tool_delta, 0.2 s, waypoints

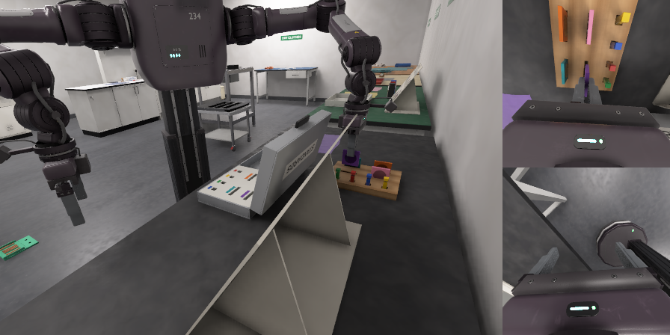R -404 294 474, 0 100 0, -49 0 87, 110. L 298 296 725, 0 100 0, -53 0 -85, 6. Base. Camera 388, -2 42 91, 100 5 0

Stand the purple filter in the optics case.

R500500499500500500500 L502509457500500502494 B500500500
